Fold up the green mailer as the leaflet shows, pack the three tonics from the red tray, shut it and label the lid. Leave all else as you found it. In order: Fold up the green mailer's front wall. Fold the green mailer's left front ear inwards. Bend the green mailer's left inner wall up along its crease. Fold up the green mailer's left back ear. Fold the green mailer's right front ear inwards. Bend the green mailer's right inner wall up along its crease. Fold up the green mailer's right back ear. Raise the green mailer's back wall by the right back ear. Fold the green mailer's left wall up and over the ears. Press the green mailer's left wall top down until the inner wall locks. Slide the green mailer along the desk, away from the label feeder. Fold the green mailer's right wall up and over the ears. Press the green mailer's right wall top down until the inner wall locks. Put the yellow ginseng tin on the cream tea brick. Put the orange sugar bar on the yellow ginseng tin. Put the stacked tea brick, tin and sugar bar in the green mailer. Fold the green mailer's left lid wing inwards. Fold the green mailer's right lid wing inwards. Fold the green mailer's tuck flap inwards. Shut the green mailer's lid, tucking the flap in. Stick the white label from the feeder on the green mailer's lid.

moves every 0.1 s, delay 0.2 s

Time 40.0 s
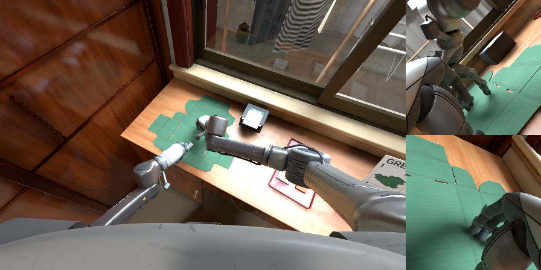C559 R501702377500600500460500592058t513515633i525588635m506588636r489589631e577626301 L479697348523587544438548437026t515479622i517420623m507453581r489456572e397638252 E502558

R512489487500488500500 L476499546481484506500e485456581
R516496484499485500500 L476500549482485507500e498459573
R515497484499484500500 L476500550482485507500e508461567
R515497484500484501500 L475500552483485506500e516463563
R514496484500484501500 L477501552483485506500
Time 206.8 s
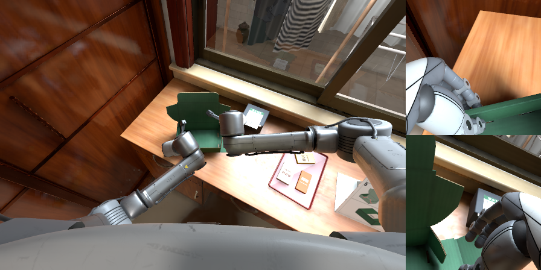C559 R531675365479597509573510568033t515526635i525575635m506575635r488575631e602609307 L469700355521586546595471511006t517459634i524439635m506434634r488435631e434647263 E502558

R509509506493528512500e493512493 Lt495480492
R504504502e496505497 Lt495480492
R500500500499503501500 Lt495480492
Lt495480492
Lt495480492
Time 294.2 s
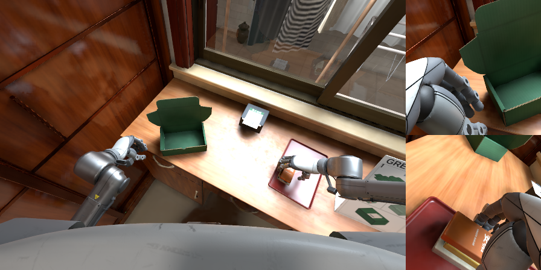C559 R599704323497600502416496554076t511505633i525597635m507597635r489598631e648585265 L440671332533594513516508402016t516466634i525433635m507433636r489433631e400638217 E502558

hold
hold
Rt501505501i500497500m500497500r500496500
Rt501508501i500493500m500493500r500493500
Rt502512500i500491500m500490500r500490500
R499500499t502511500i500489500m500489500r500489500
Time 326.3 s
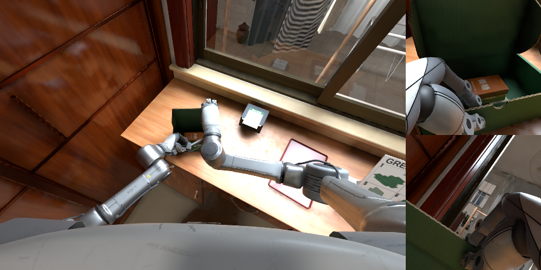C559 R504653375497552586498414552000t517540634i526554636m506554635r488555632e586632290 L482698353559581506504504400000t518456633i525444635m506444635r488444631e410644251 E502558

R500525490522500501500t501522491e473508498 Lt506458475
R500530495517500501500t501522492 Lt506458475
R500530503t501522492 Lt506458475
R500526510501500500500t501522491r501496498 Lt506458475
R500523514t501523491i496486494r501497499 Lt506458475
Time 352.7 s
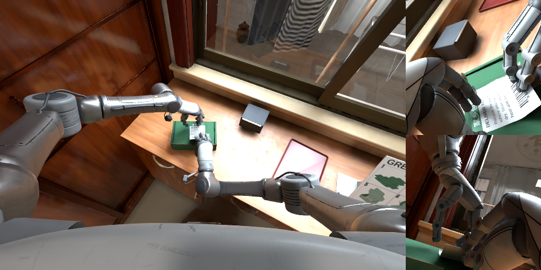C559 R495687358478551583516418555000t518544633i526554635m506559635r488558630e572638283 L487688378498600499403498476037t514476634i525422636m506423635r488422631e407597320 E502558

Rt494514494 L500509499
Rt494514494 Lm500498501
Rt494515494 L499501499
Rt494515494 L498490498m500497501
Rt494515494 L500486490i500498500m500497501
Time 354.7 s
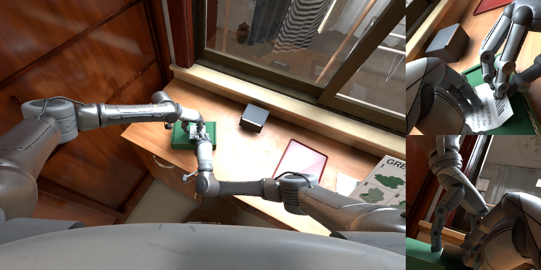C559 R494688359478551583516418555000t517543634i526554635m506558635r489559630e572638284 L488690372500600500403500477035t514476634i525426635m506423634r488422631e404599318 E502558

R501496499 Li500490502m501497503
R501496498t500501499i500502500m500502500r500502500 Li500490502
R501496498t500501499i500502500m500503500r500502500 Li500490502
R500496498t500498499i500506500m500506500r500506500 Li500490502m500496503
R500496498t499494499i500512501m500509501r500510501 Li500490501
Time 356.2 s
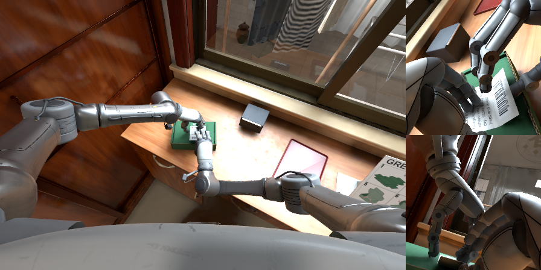C559 R495685359479551583516418554027t515527634i525570636m506570636r489571631e573638284 L488690372500600501403501476037t514476634i524421636m507423635r488422631e404599318 E502558

R501496484t501505500
R500497481t501506499 Li501495501
R499497480t501506499e505501496 L497510499m499493503
R499497484t501506498 Li499497500
Rt500501500 Li499499500
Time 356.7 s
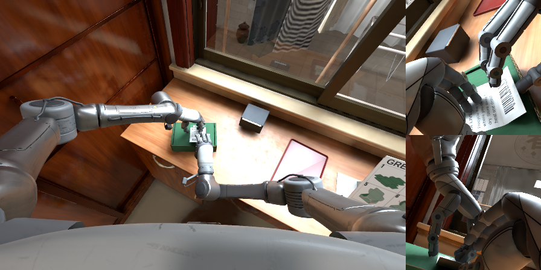C559 R494685353478551583516418554023t515531634i525570636m506570636r489571631e575639282 L488690372501600501403501476039t514476634i526419636m506423635r488422631e404599318 E502558

R501500500 Li499500500m500493503
Rt500498501 Li499501500
Li498502500m500493503
hold
Li498503500m500492503
R499501501 Li499503500
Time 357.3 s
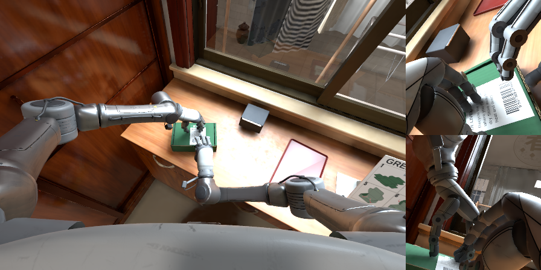C559 R495684352478551583516418555023t515531635i525570636m506570636r489571631e576639282 L489690372501600501403501476039t514476634i525419636m506423635r488422631e404600318 E502558

Li499504500
Li499505500
Lm501491503
Li499506499
R503497497
R514486486 Li498507499
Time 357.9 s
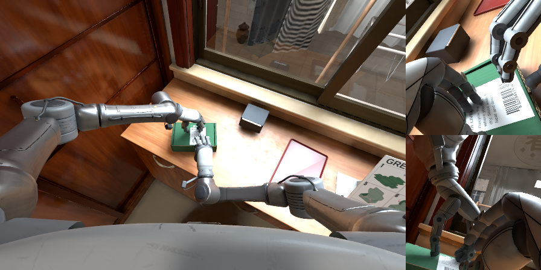C559 R494684352478551583516418555023t515531635i525570636m506570636r489571631e575639282 L489690372501600500403501476038t514476634i525419636m506423635r488422631e404600318 E502558

R525476476498500499500t500499500i500501500m500501500r500501500 L497509499m500490503
R531474475494497496500t499495500i500505500m500505500r500505500 L497503499i499506500
R532475480489494492500e554480501 L497497499m500490504
R532477484485493489500e554474504 L498492499i500501500
R531477485484493489500m500501500e551471504 L500488496i501497500
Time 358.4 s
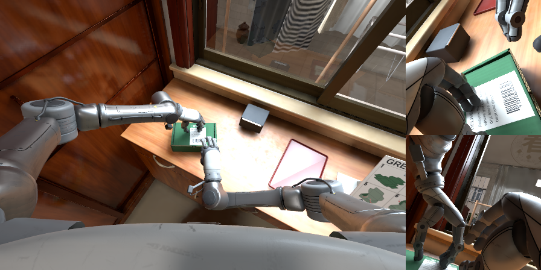C559 R505676343479557579511421560028t515529635i525573636m506573635r489573631e595634280 L488690372499600500403499476036t514476634i524426635m507421635r488422631e404599318 E502558

R530477484484492489500e547469504 L501490484500501501500i501496500m500503499
R530477483484492488500e543466505 L501495471500503500500m500507497
R530477483484492488500e539463506 L499499465500503500500m500508497
R527480485485493489500e533464507 L500501469500503500500
R516488492491496493500 L500507481
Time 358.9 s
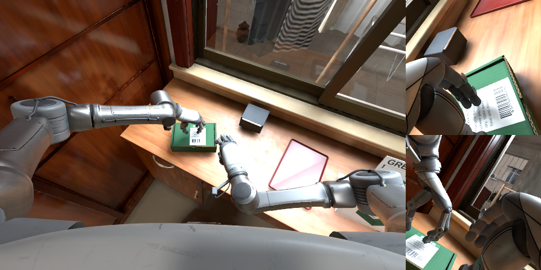C559 R521665333484582555486443581033t515526635i525575636m506575636r489576631e619617281 L488686364498600500402498478039t514476634i525423635m507419636r488422631e398599314 E502558

L500513493
L500516499
R500500499 L500514499
L498510498
L497509498i500498501
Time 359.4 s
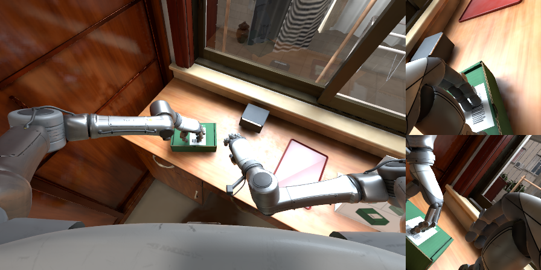C559 R527661330489588545478453586033t515526635i525575636m506575636r489576631e624611283 L488690358499600500402499480036t514476634i525424635m507424634r488422631e398602312 E502558

Lm499497502
Li500497501
Lm499496502
Li501496502
Lt500500501m500495503
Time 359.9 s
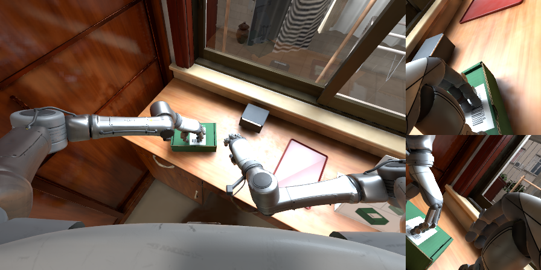C559 R527661331489588546478453586033t515526635i525575636m506575636r489576631e624612283 L489690358500600500402500480035t514476634i525424635m506424634r488422631e398602313 E502558

Li501495502
L497506498m500495503
L497496498m500494503
L497481497t500501499i501495501
L494462493500499501500t499504500i500496500m500492501r500496500
L488453487501497499500t499507499i500495499m500495498r500493500
R499499497 L479464480503490495500t498510500i499493499m500493498r500490500
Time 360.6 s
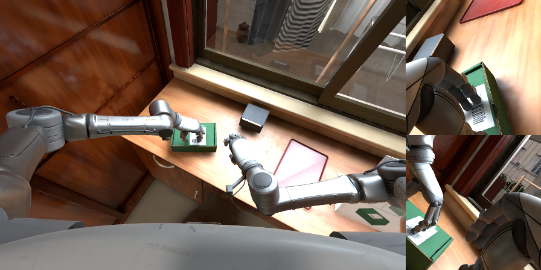C559 R527661330489588545478453586033t515526635i525575636m506575636r489576631e624611282 L487685357499600500402499480041t514476634i526419637m506418638r488422631e393598311 E502558

L473478475505482492500t498510499i500492499m500494498r500490500
L470486474507478490500t499507500
L471488474507477489500i500497500
L471488474507477489500
L472488474508478489500
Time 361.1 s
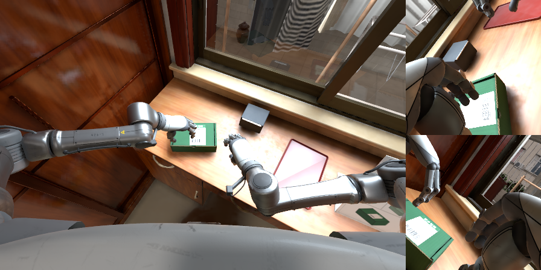C559 R527661330489588545478453586033t515526635i525575636m506575636r489576631e625612283 L476670347509599509411512456063t512488634i525410635m506409635r488409631e375607284 E502558

L472488475508478490500
L472489474508477490500
L472488474508477490500
L474490476508479491500
L484494485505486495500
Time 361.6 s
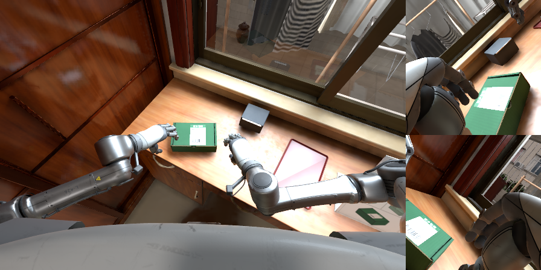C559 R527661330489588545478453586033t515526635i525575636m506575636r489576631e624612283 L461662334521593530443536426064t512489634i525409636m506409635r488408631e374622239 E502558

L494499494
hold
hold
hold
hold
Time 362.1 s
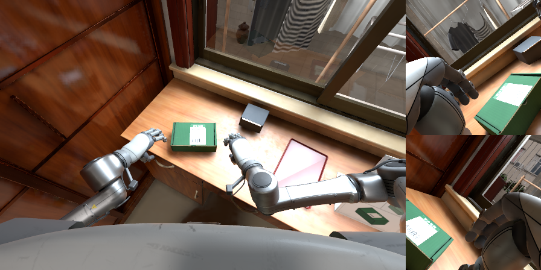C559 R527661331489588545478453586033t515526635i525575636m506575636r489576631e624612283 L457661331521591536454542422064t512489634i525409636m506409635r488408631e379626226 E502558

L500499497
L500499497
hold
hold
hold
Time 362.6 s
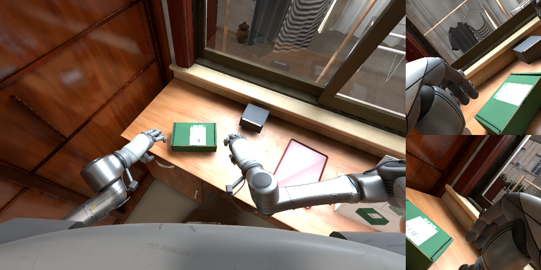C559 R527661331489588545478453586033t515526635i525575636m506575636r489576631e624612283 L457661331521591536454542422064t512489634i525409636m506409635r488408631e380626225 E502558

hold
hold
hold
hold
hold
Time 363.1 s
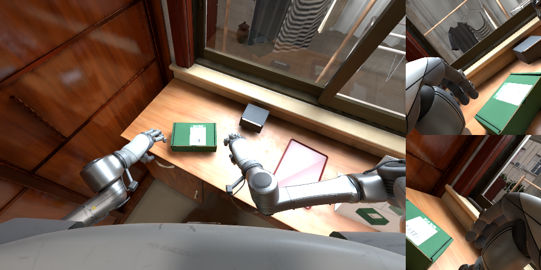C559 R527661331489588545478453586033t515526635i525575636m506575636r489576631e624612283 L457661331521591536454542422064t512489634i525409636m506409635r488408631e380626225 E502558

hold
hold
hold
hold
hold
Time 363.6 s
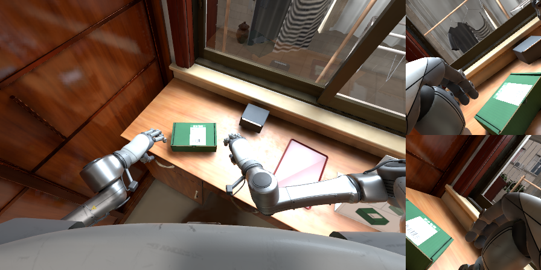C559 R527661331489588545478453586033t515526635i525575636m506575636r489576631e624612283 L457661331521591536454542422064t512489634i525409636m506409635r488408631e380626225 E502558

done
